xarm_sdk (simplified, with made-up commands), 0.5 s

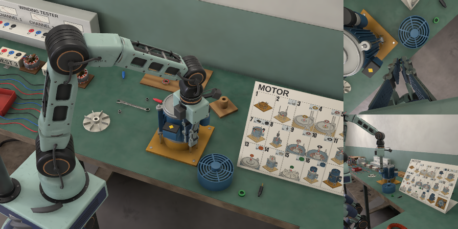R 334 -267 176, 0 1 -100, -38 -92 -1, 9. Camera -557 -752 1358, 58 36 -73, 51 -86 -2
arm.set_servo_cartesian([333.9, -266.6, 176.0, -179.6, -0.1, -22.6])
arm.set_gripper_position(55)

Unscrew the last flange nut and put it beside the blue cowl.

arm.set_servo_cartesian([312.1, -274.4, 54.2, -179.6, 0.1, -51.1])
arm.set_gripper_position(0)
